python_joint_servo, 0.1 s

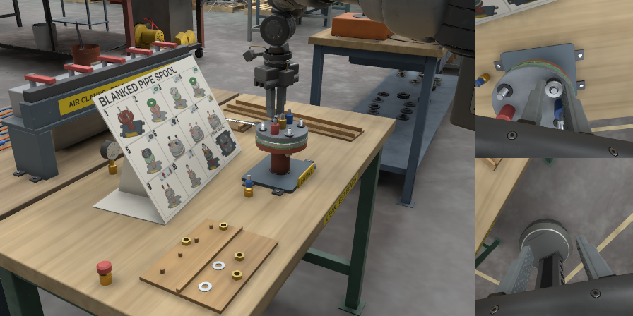R joints 130 48 -121 127 -75 21 0, 426 -329 318, 0 0 -100, -27 -96 0, 57. L joints 94 -1 -115 53 -72 19 -30, 634 82 155, 0 0 -100, 6 -100 0, 23. Torso joints 814. Base. Camera -201 807 541, 73 -53 -42, -59 -81 0
right.servo_j([2.272, 0.837, -2.108, 2.210, -1.309, 0.365, -0.004])
right.gripper.move(0.057)
left.servo_j([1.648, -0.021, -2.010, 0.926, -1.253, 0.326, -0.531])
left.gripper.move(0.023)
torso.move(0.814)
base.move(0.000, 0.000, 0.000)

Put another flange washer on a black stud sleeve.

left.servo_j([1.632, -0.026, -2.018, 0.913, -1.240, 0.320, -0.535])
left.gripper.move(0.018)
